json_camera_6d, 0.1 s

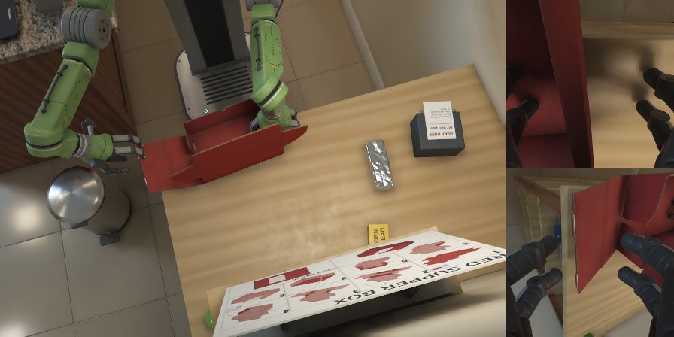R -333 -30 1218, 59 16 79, 74 -48 -46, 58, tips 18 -37 147, 18 37 147, -18 37 147, -18 -37 147. L 71 -112 1322, 12 30 95, 96 -28 -4, 111, tips 18 58 147, 18 -70 146, -18 -60 146, -18 58 147. Base. Camera 1253, -8 -29 -95
{"right": {"position": [-0.333, -0.030, 1.218], "rotation": [-0.308, -0.860, 0.407, 0.744, -0.484, -0.461], "gripper": 0.058, "thumb": [0.018, -0.037, 0.147], "index": [0.018, 0.037, 0.147], "middle": [-0.018, 0.037, 0.147], "ring": [-0.018, -0.037, 0.147]}, "left": {"position": [0.071, -0.112, 1.322], "rotation": [-0.251, -0.914, 0.318, 0.961, -0.276, -0.035], "gripper": 0.111, "thumb": [0.018, 0.058, 0.147], "index": [0.018, -0.070, 0.146], "middle": [-0.018, -0.060, 0.146], "ring": [-0.018, 0.058, 0.147]}, "base": [0.000, 0.000, 0.000]}

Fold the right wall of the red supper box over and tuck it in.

{"right": {"position": [-0.360, 0.009, 1.240], "rotation": [-0.305, -0.835, 0.459, 0.783, -0.494, -0.378], "gripper": 0.058, "thumb": [0.018, -0.037, 0.147], "index": [0.018, 0.037, 0.147], "middle": [-0.018, 0.037, 0.147], "ring": [-0.018, -0.037, 0.147]}, "left": {"position": [0.073, -0.112, 1.341], "rotation": [-0.249, -0.921, 0.300, 0.952, -0.290, -0.099], "gripper": 0.096, "thumb": [0.018, 0.058, 0.147], "index": [0.018, -0.062, 0.149], "middle": [-0.018, -0.061, 0.147], "ring": [-0.018, 0.058, 0.147]}, "base": [0.000, 0.000, 0.000]}
